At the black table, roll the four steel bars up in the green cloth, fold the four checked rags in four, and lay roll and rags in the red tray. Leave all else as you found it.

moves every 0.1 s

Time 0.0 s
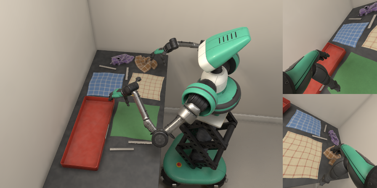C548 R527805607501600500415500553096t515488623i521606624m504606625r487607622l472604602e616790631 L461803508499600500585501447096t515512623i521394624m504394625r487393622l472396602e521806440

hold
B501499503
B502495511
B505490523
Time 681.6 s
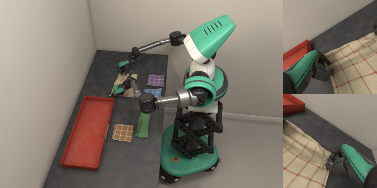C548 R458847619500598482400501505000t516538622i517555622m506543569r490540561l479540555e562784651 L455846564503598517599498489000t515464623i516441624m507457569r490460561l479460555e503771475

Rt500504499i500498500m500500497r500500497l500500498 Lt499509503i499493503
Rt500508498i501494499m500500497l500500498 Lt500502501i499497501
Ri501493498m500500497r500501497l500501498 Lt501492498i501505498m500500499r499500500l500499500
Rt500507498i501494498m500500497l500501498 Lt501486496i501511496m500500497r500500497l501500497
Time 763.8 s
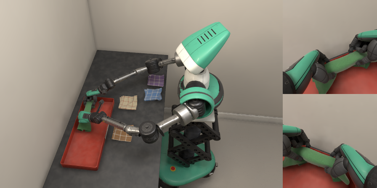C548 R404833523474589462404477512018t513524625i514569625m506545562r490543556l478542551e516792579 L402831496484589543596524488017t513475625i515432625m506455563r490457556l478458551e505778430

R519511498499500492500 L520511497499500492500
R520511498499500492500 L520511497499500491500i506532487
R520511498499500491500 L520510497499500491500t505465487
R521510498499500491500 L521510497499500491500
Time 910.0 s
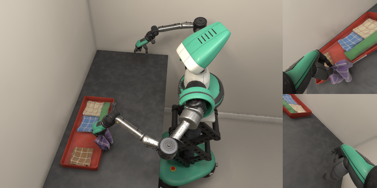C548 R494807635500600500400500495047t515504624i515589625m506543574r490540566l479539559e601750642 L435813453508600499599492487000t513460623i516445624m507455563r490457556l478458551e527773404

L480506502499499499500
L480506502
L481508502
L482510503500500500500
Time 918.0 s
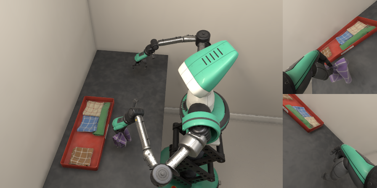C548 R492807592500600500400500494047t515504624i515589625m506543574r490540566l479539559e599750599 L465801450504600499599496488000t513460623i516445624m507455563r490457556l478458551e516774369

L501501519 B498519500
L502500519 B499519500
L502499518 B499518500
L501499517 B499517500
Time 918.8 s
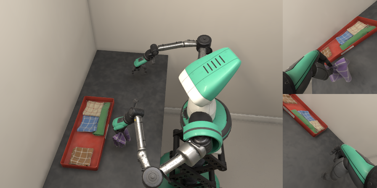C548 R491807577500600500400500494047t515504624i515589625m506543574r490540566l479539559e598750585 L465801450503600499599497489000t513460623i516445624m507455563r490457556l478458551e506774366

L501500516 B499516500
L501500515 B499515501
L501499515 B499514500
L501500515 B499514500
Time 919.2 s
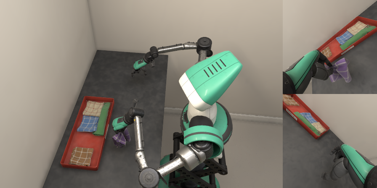C548 R490807571500600500400500494047t515504624i515589625m506543574r490540566l479539559e598750579 L465801449503600499599496489000t513460623i516445624m507455563r490457556l478458551e503775365

L501500513 B499513500
L501499512 B499513501
L500500511 B499512500
L501500511 B499511500
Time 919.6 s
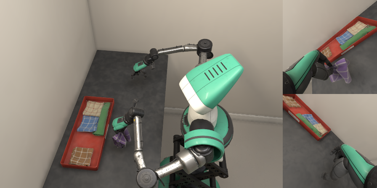C548 R490807566500600500400500494047t515504624i515589625m506543574r490540566l479539559e598750574 L465801449503600500599496489000t513460623i516445624m507455563r490457556l478458551e500775365

L501500510 B499510500
L501499510 B499509500
L501499509 B500509500
L500500508 B500508500
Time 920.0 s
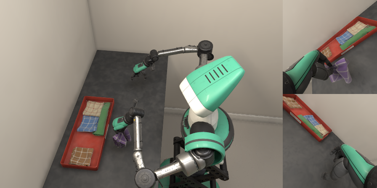C548 R490807562500600500400500494047t515504624i515589625m506543574r490540566l479539559e598750570 L465801449503600499599497489000t513460623i516445624m507455563r490457556l478458551e499775365

L500500507 B499507500
L500500506 B499506500
L501499505 B500505500
L501499504 B500504500
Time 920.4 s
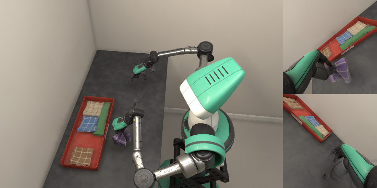C548 R490807559500600500400500494047t515504624i515589625m506543574r490540566l479539559e597750567 L465801449503600500599497488000t513460623i516445624m507455563r490457556l478458551e498775365

L500500503 B500503500
hold
L500499501
hold
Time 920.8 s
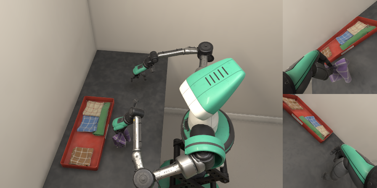C548 R490807559500600500400500494047t515504624i515589625m506543574r490540566l479539559e597750567 L465801449503600500599497489000t513460623i516445624m507455563r490457556l478458551e498775365

hold
hold
hold
hold
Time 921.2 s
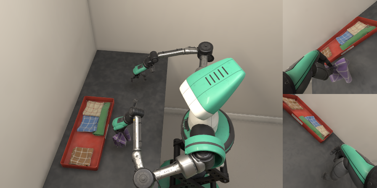C548 R490807559500600500400500494047t515504624i515589625m506543574r490540566l479539559e597750567 L465801450503600500599497489000t513460623i516445624m507455563r490457556l478458551e497775365

hold
hold
hold
hold
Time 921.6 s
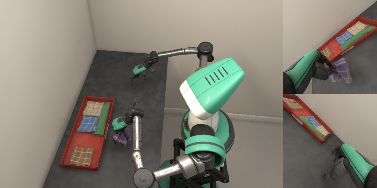C548 R490807559500600500400500494047t515504624i515589625m506543574r490540566l479539559e597750567 L465801450503600500599497489000t513460623i516445624m507455563r490457556l478458551e497775365

hold
hold
hold
L504500501
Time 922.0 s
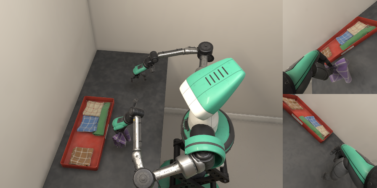C548 R490807559500600500400500494047t515504624i515589625m506543574r490540566l479539559e597750567 L465801450503600500599497489000t513460623i516445624m507455563r490457556l478458551e497775365

L510500503500500499500
L519501506
L526502508500500498500
L532503510500501497500e497498509
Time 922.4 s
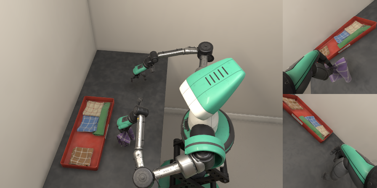C548 R490807559500600500400500494047t515504624i515589625m506543574r490540566l479539559e597750567 L473801452505600500599495489000t513460623i516445624m507455563r490457556l478458551e497776366

L535503511e496489508
L536503511499500497500e495480509
L536503511499500497500e495476511
L533505510499500497500e495475509
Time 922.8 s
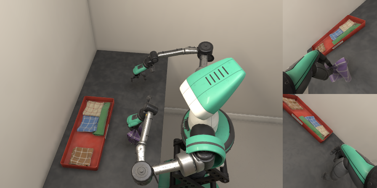C548 R490807559500600500400500494047t515504624i515589625m506543574r490540566l479539559e597749567 L485803456508600499599492488000t513460623i516445624m507455563r490457556l478458551e495770370

L530508508500501497500e496478507
L525511506500500497500e497489507
L520514504500500497500e499500508
L513515503500500497500
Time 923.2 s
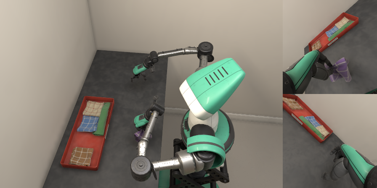C548 R490807559500600500400500494047t515504624i515589625m506543574r490540566l479539559e597750567 L497808459512599499599488488000t513460623i516445624m507455563r490457556l478458551e494765373

L507516502
L498516502500500498500
L490515502
L483514502
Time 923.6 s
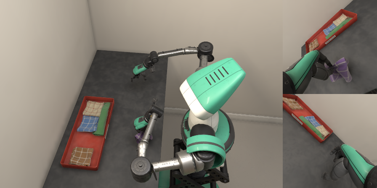C548 R490807559500600500400500494047t515504624i515589625m506543574r490540566l479539559e597750567 L495814460515599498598485488000t513460623i516445624m507455563r490457556l478458551e494768374

L480512502
L478511502
L477511503
L476511503
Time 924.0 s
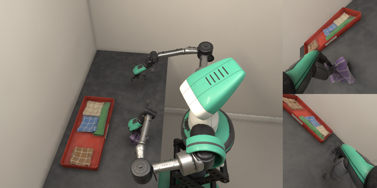C548 R490807559500600500400500494047t515504624i515589625m506543574r490540566l479539559e597750567 L486819461515599498598485488000t513460623i516445624m507455563r490457556l478458551e495770373

L477512503
L477512502500500500500
L478513502
L479514503500500499500
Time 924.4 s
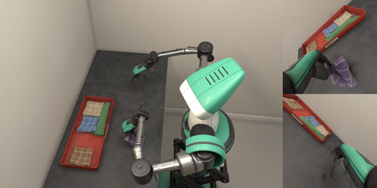C548 R490807559500600500400500494047t515504624i515589625m506543574r490540566l479539559e597750567 L478823462515599498598485488000t513460623i516445624m507455563r490457556l478458551e495772373

L479515503500500499500
L478514502500500499500
L479514502500500499500
L480514502500500498500
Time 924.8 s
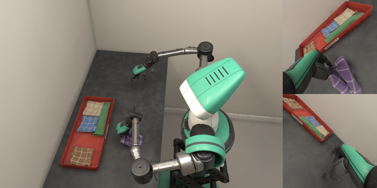C548 R490807559500600500400500494047t515504624i515589625m506543574r490540566l479539559e597750567 L469830463518598498598482488000t513460623i516445624m507455563r490457556l478458551e495775375

L481515503
L480514502500500499500
L481515502500500499500
L482514502
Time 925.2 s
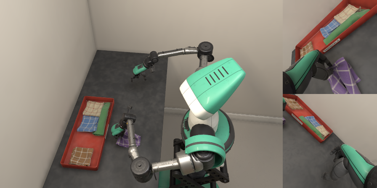C548 R490807559500600500400500494047t515504624i515589625m506543574r490540566l479539559e597750567 L461836464520598497597480488000t513460623i516445624m507455563r490457556l478458551e495777378

L483514502500500499500
L483511502
L485510502
L487509501
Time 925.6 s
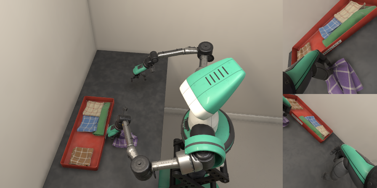C548 R490807559500600500400500494047t515504624i515589625m506543574r490540566l479539559e597750567 L455841465521598497597479488000t513460623i516445624m507455563r490457556l478458551e495779381

L488508501
L491505501
L494502501
hold
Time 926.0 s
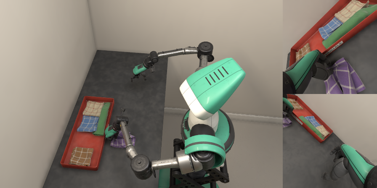C548 R490807559500600500400500494047t515504624i515589625m506543574r490540566l479539559e597750567 L451843465521598497597479488000t513460623i516445624m507455563r490457556l478458551e495780383

L499500500
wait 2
Lt504482493i503518492
L500500500500500501500t505476489i505524488
L500500500500500502500t504480491i504520491
